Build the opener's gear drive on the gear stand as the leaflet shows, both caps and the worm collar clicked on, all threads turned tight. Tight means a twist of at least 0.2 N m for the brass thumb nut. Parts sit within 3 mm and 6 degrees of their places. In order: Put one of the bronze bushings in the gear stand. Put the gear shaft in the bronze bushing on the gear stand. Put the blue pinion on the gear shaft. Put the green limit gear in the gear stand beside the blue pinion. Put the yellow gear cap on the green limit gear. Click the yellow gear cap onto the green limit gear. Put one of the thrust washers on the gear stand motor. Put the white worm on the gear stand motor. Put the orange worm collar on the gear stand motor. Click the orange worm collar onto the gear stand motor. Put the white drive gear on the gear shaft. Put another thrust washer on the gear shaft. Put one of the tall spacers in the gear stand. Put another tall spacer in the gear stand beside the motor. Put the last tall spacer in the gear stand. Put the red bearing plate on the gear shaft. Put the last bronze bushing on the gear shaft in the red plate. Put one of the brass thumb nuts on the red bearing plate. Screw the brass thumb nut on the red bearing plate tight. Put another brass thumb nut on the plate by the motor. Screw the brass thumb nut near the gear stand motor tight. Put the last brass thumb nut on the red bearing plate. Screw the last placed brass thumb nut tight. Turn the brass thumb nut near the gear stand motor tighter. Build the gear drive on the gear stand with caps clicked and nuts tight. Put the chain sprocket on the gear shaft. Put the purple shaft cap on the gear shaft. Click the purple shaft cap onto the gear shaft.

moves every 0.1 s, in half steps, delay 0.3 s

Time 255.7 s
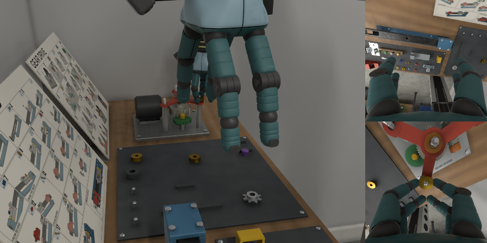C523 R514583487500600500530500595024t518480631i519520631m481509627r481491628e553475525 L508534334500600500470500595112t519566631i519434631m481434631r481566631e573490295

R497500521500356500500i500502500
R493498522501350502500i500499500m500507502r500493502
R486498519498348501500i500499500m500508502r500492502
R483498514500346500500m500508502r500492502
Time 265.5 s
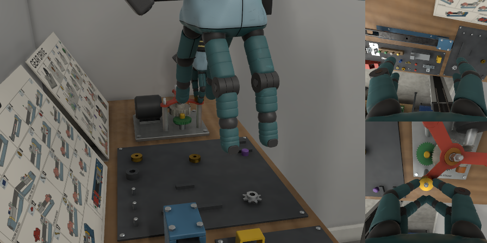C523 R514584489499600500476500597020t518482630i519518631m481505626r481495626e554473525 L508534334500600500470500595112t519566631i519434631m481434631r481566631e573490295

R509498496500530500500
hold
hold
R513498498
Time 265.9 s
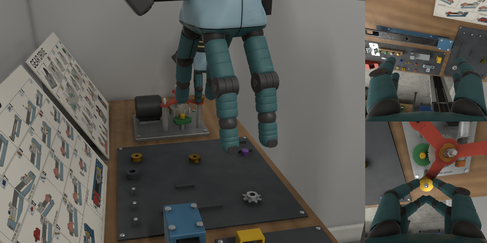C523 R513584489499600500499500600019t518483630i519517631m481505626r481495626e553474525 L507534334500600500470500595112t519566631i519434631m481434631r481566631e573490295

Rt500528486i499457468m500471478r500528479
Rt500515495i499475488m500484491r500515491
Rt499500500i500499500m500501500r500501500
Rt500498500i500502500m500502500r500498500
Rt500496500i500504500m500504500r500496500
Rt500497500m500503500r500496500
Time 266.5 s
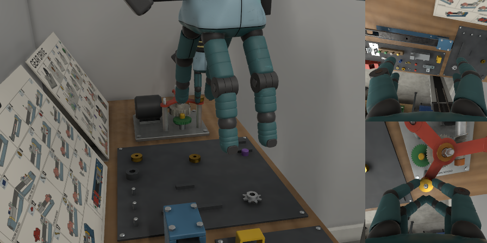C523 R513584489499600500501500600020t519482630i519518631m481505627r481495626e554474525 L507534334500600500470500595112t519566631i519434631m481434631r481566631e573490294

Ri500502500
Ri500501500m500507501r500493501
Ri500501500m500510503r500491503
Ri500501500m500511503r500489503
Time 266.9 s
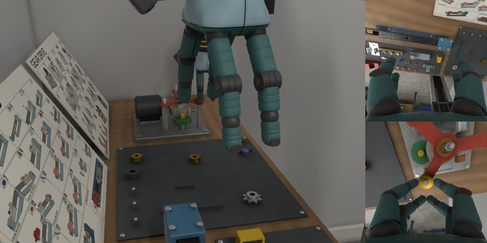C523 R515584489500600500501500600028t518478631i519522631m481509627r481491627e554474525 L508534334500600500470500595112t519566631i519434631m481434631r481566631e573490295

Rm500509503r500491503
Ri500501500
Rt500499500r500496501
Rm500502501
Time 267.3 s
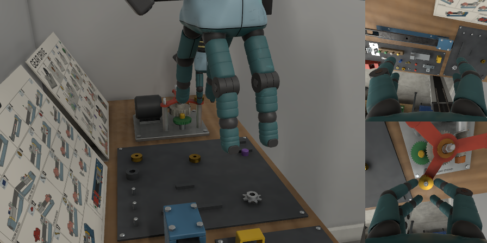C523 R514584489500600500501500600029t518477631i519523631m481518630r481482629e554474525 L508534334500600500470500595112t519566631i519434631m481434631r481566631e573490295

hold
hold
R503478501500494500500t500498501i500502500m500503500r500497501
R502456499500484500500
R500440486500464500500t500498500
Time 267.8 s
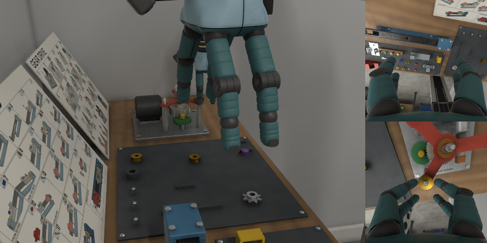C523 R514584489500600500501500600031t518476631i519523631m481523631r481477631e553474525 L508534334500600500470500595112t519566631i519434631m481434631r481566631e573490295

R498442465500444500500r500499500
R495474438500426500500
R490510417500414500500
R485538406500408500500
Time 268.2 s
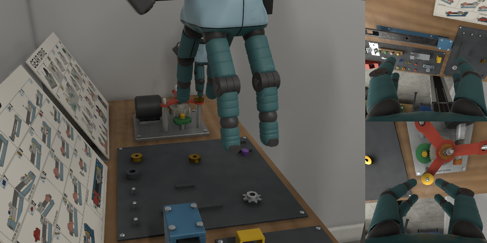C523 R514576487500600500484500599035t518474631i519525631m481526631r481475631e555469525 L508534334500600500470500595112t519566631i519434631m481434631r481566631e573490295

R482550406500404500500
R481554404500404500500
R483554403498404501500
R482554399499406503500
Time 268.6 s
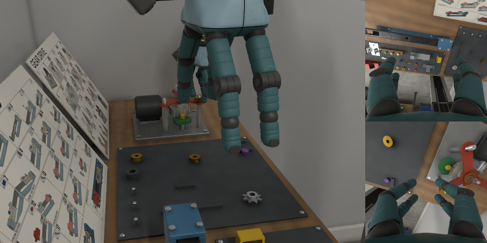C523 R511580472500600500437500578035t518474631i519525631m481526631r481475631e550483524 L508534334500600500470500595112t519566631i519434631m481434631r481566631e573490295

R481554397499410503500
R484552405501422502500
R486546418500436500500
R491540443498456501500
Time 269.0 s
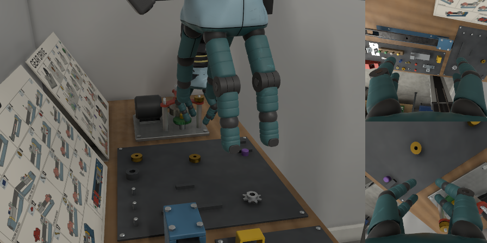C523 R507589456500600500406500533035t518474631i519525631m481526631r481475631e544502515 L508534334500600500470500595112t519566631i519434631m481434631r481566631e573490295

R495532465499470503500
R499520484
R501510494
hold
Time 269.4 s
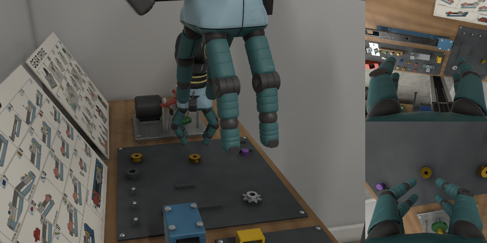C523 R505597445500600500400500503035t518474631i519525631m481526631r481475631e540512506 L508534333500600500470500595112t519566631i519434631m481434631r481566631e573490295

hold
hold
hold
hold
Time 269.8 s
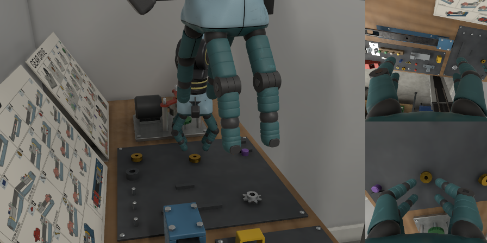C523 R505598444500600500400500500035t518474631i519525631m481526631r481475631e540513505 L508534333500600500470500595112t519566631i519434631m481434631r481566631e573490295

hold
hold
R501498502
hold
hold
R503500501
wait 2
R502500499500494500500
R500502500500490500500
R500504500500482500500
R497506499500478500500
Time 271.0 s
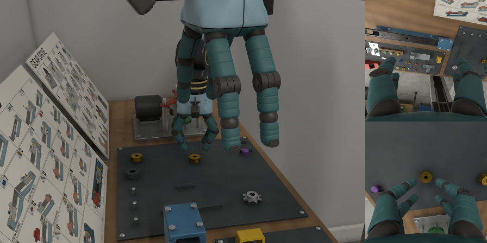C523 R505598444499600500400499500035t518474631i519525631m481526631r481475631e540513505 L508534334500600500470500595112t519566631i519434631m481434631r481566631e573490295

R497506499500472500500
R497508499500470500500
R497508499500468500500
R497510499500470500500
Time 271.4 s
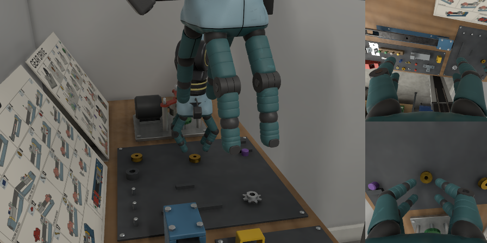C523 R504599444500600500401500490035t518474631i519525631m481526631r481475631e540513505 L508534334500600500470500595112t519566631i519434631m481434631r481566631e573490295

R499514498500474500500
R499518498500482500500
R500520500
R501520502
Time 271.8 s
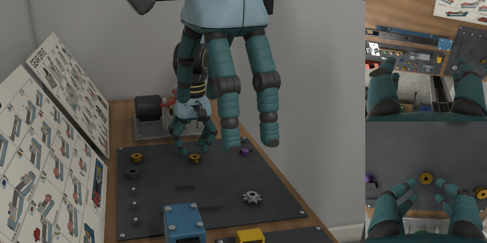C523 R503601444500600500404500472035t518474631i519525631m481526631r481475631e539513504 L508534334500600500470500595112t519566631i519434631m481434631r481566631e573490295

R503516501500498500500
hold
hold
hold
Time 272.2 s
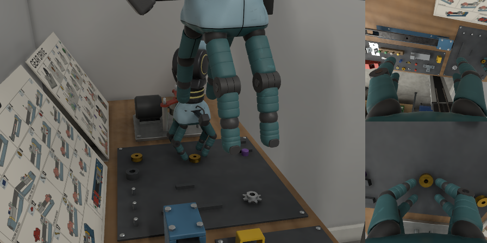C523 R503604444500600500406500466035t518474631i519525631m481526631r481475631e539515503 L508534334500600500470500595112t519566631i519434631m481434631r481566631e573490295

hold
Rt500505500i500495500m500495500r500505500
hold
Ri500495500m500495500r500505500
Rt500504500i500496500m500495500r500504500
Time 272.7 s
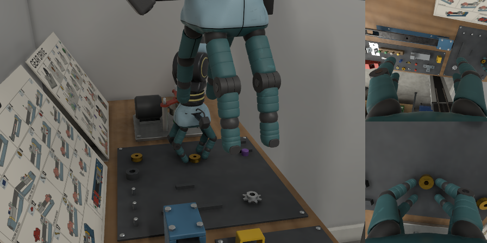C523 R503605444500600500406500466034t518475631i519525631m481525631r481475631e539515502 L508534334500600500470500595112t519566631i519434631m481434631r481566631e573490295

Ri500495499m500495499r500505499
Rt500505498i500490497m500491497r500509497
Rt500508497i500486495m500488495r500512495
Rm500490496r500510496
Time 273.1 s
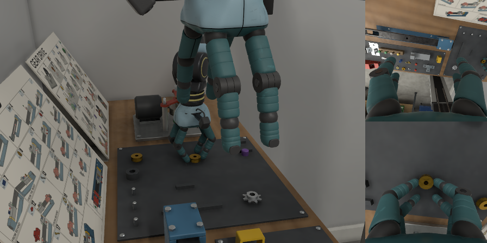C523 R503605444500600500406500466025t518480631i519521631m481519631r481481631e539515502 L508534334500600500470500595112t519566631i519434631m481434631r481566631e573490295

Rt500509498i500486496m500493498r500507498
hold
hold
hold
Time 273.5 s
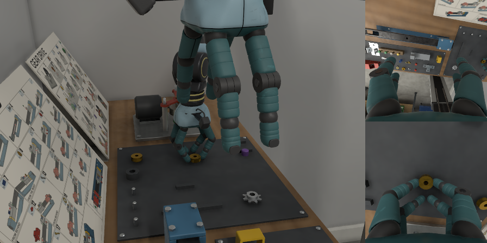C523 R503605444500600500406500466022t518481630i519519631m481508627r481492627e539515502 L508534334500600500470500595112t519566631i519434631m481434631r481566631e573490295

Rt500506498i500489496m500502501r500498501
Rt500505499i500491497m500504502r500496502
R503494501t500503499i500494498m500507502r500494502
R500478500500492500500t500502499i500495498r500494502
R498458504500482500500m500505501r500495501e490474514
R486438519498460501500t500504499i500493498m500501500r500499500
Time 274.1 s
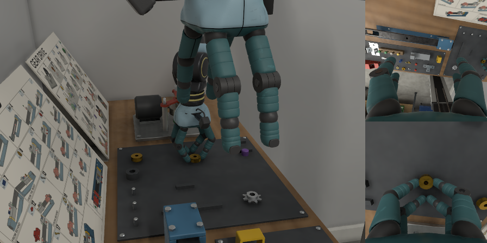C523 R503605444500600500406500466023t518480631i519519631m481509628r481491628e539515502 L508534334500600500470500595112t519566631i519434631m481434631r481566631e573490295

R474428540500442500500t500507498i500489496m500495498r500505498
R463428559500424500500t500509497i500487495m500492497r500508497
R459434571500412500500t500509497i500486495
R457440575500406500500t500509497
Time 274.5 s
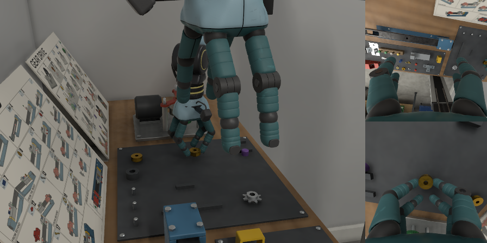C523 R502598446500600500412500453023t518480631i519519631m481514629r481486629e538509506 L508534333500600500470500595112t519566631i519434631m481434631r481566631e573490295

R457444575500404500500
R461448570502404499500m500499500
R464452568502404499500
R471456568500402500500
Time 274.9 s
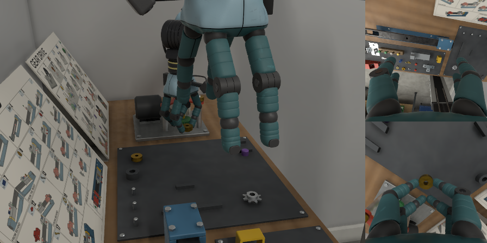C523 R495587458500600499445499416022t518481630i519519631m481508627r481493627e539499513 L508534334500600500470500595112t519566631i519434631m481434631r481566631e573490295

R475458570500402500500
R482462573501402502500
R488466576501404502500
R495470578501404502500
